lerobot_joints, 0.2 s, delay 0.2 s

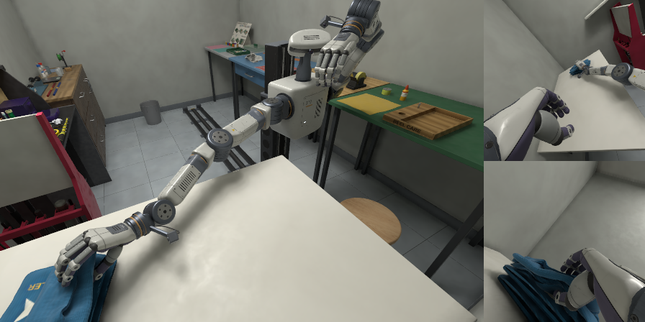R joints 87 81 -112 21 148 22 -35, 345 -1057 880, 23 -85 -46, 12 -45 89, 39, tips 14 20 124, 21 73 125, 4 74 125, -12 74 122, -27 76 110. L joints 148 -14 -100 53 -19 55 165, 370 -306 1143, 5 -25 -97, -13 96 -25, 22, tips 15 -28 124, 21 -66 125, 4 -65 125, -13 -67 121, -28 -68 109. Torso joints 430. Base. Camera 777 -917 1362, -66 48 -58, 61 79 -5
{"right_j1.pos": 87.3, "right_j2.pos": 81.2, "right_j3.pos": -111.7, "right_j4.pos": 20.8, "right_j5.pos": 148.0, "right_j6.pos": 22.1, "right_j7.pos": -35.2, "right_grip.pos": 41, "right_thumb_x.pos": 14.5, "right_thumb_y.pos": 19.8, "right_thumb_z.pos": 124.0, "right_index_x.pos": 20.9, "right_index_y.pos": 73.5, "right_index_z.pos": 125.1, "right_middle_x.pos": 3.9, "right_middle_y.pos": 74.0, "right_middle_z.pos": 125.0, "right_ring_x.pos": -12.5, "right_ring_y.pos": 74.4, "right_ring_z.pos": 122.0, "right_little_x.pos": -27.4, "right_little_y.pos": 76.2, "right_little_z.pos": 109.6, "left_j1.pos": 147.9, "left_j2.pos": -13.7, "left_j3.pos": -100.5, "left_j4.pos": 52.7, "left_j5.pos": -18.9, "left_j6.pos": 54.9, "left_j7.pos": 164.8, "left_grip.pos": 23, "left_thumb_x.pos": 15.1, "left_thumb_y.pos": -28.1, "left_thumb_z.pos": 124.3, "left_index_x.pos": 21.2, "left_index_y.pos": -65.5, "left_index_z.pos": 125.2, "left_middle_x.pos": 4.4, "left_middle_y.pos": -65.5, "left_middle_z.pos": 125.0, "left_ring_x.pos": -12.7, "left_ring_y.pos": -66.5, "left_ring_z.pos": 121.3, "left_little_x.pos": -27.6, "left_little_y.pos": -68.0, "left_little_z.pos": 109.4, "t1.pos": 429.6, "forward.pos": 0.0, "left.pos": 0.0, "turn_left.pos": 0.0}

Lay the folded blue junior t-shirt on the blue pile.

{"right_j1.pos": 91.5, "right_j2.pos": 85.2, "right_j3.pos": -110.0, "right_j4.pos": 29.4, "right_j5.pos": 150.9, "right_j6.pos": 25.4, "right_j7.pos": -44.5, "right_grip.pos": 44, "right_thumb_x.pos": 14.6, "right_thumb_y.pos": 18.2, "right_thumb_z.pos": 124.3, "right_index_x.pos": 21.0, "right_index_y.pos": 74.7, "right_index_z.pos": 125.0, "right_middle_x.pos": 3.9, "right_middle_y.pos": 75.4, "right_middle_z.pos": 124.9, "right_ring_x.pos": -12.4, "right_ring_y.pos": 76.0, "right_ring_z.pos": 122.0, "right_little_x.pos": -27.4, "right_little_y.pos": 77.8, "right_little_z.pos": 109.5, "left_j1.pos": 147.9, "left_j2.pos": -13.6, "left_j3.pos": -100.5, "left_j4.pos": 52.8, "left_j5.pos": -18.9, "left_j6.pos": 54.9, "left_j7.pos": 164.8, "left_grip.pos": 24, "left_thumb_x.pos": 15.2, "left_thumb_y.pos": -27.5, "left_thumb_z.pos": 124.5, "left_index_x.pos": 21.2, "left_index_y.pos": -66.1, "left_index_z.pos": 125.6, "left_middle_x.pos": 4.4, "left_middle_y.pos": -65.5, "left_middle_z.pos": 125.0, "left_ring_x.pos": -12.6, "left_ring_y.pos": -66.6, "left_ring_z.pos": 121.3, "left_little_x.pos": -27.5, "left_little_y.pos": -67.5, "left_little_z.pos": 109.4, "t1.pos": 429.7, "forward.pos": 0.1, "left.pos": 0.0, "turn_left.pos": 0.0}
